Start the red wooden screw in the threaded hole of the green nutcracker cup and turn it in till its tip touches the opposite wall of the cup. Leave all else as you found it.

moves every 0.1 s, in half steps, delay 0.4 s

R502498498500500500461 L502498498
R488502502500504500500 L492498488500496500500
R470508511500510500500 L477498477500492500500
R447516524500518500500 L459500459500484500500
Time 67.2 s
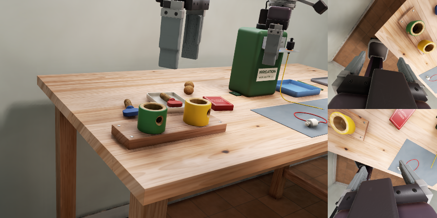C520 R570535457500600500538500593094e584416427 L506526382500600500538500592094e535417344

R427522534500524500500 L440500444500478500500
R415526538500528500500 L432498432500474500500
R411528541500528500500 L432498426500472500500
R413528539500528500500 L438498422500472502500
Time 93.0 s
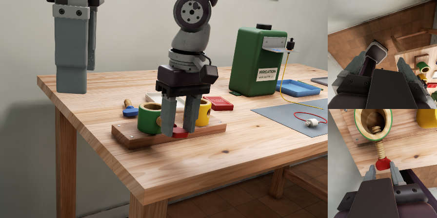C520 R511567400500600501585499553043e537445396 L474525341500600500489500599094e518417322

R545466527
R545494529
R535514521
R508506504
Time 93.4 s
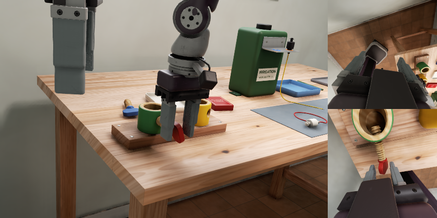C520 R512566401500600500585500553042e538443397 L474526341500600500489500599094e518417322

R482486487
R459480475
R455494471
R467526477
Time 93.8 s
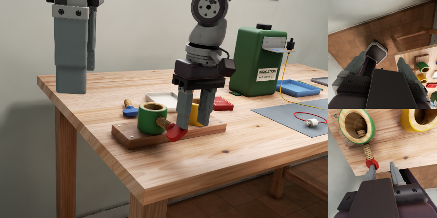C520 R519564406499600500585501553043e541439401 L474526341500600500489500599094e518417322

R480552487
R492550496
R496528500
R508486504
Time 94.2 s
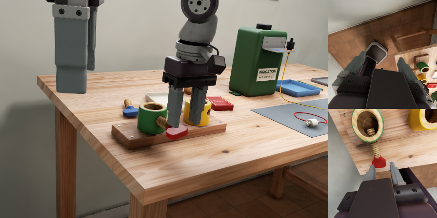C520 R513562402500600501585500553042e540440397 L474526341500600500489500599094e518417323

R518452509
R535448519
R545466527
R545496529
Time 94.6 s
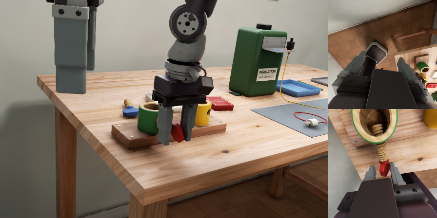C520 R510571401501600500585499553043e536448397 L474526342500600500489500599094e518417323

R535514523
R508504504500500498500
R480486487
R459482473
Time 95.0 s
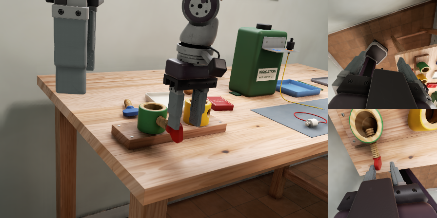C520 R516562404499600500585501553043e540439399 L474526341500600500489500599094e518417322

R457494469
R467526477
R480552489
R492550496
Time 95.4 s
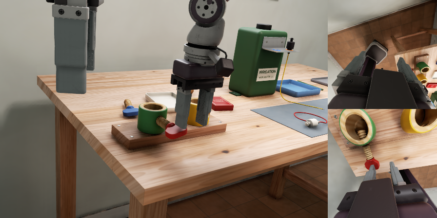C520 R517563406500600500584500554042e541439400 L474526342500600500489500599094e518417322

R496530498
R508488504
R520454509
R533446519
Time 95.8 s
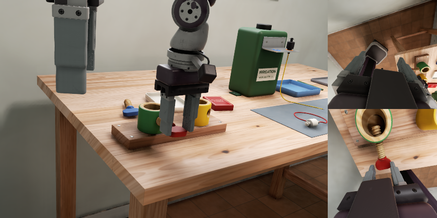C520 R511567401501600501584499553043e537445397 L474526341500600500489500599094e518417323

R545464527
R545494529
R535514523
R508506504
